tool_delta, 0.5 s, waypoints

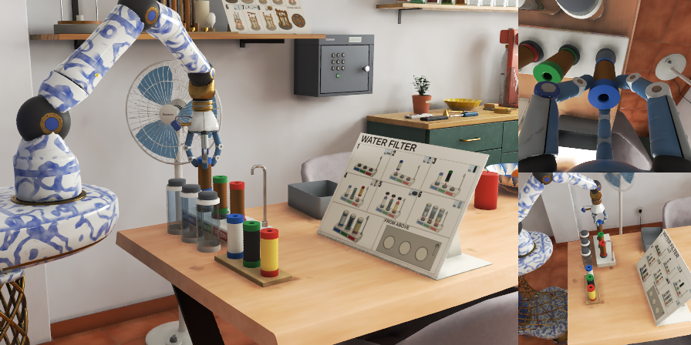R -157 343 1805, 1 100 0, -15 0 99, 33, tips 0 -25 146, 21 12 146, -22 12 146. Base. Camera 519, 0 20 98, 100 0 0

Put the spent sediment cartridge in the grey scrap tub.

R445494457500500512485t500519492i477487486m524487486
